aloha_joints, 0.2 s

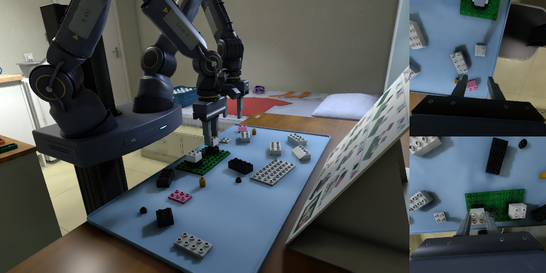R joints -38 52 -2 102 -23 40 55, 386 47 61, 0 0 -100, 1 -100 0, 31. L joints 9 25 9 124 -40 39 -54, 366 223 88, 0 0 -100, -100 -6 0, 46. Torso joints 472. Base. Camera 801 -587 346, -53 77 -34, 83 55 -7
[0.163, 0.429, 0.165, 2.158, -0.699, 0.680, -0.949, 0.41, -0.662, 0.910, -0.042, 1.785, -0.394, 0.698, 0.958, 0.28, 0.472, 0.000, 0.000, 0.000]

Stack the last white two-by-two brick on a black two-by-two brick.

[0.163, 0.429, 0.165, 2.158, -0.699, 0.680, -0.949, 0.41, -0.662, 0.923, -0.046, 1.780, -0.393, 0.690, 0.965, 0.00, 0.472, 0.000, 0.000, 0.000]
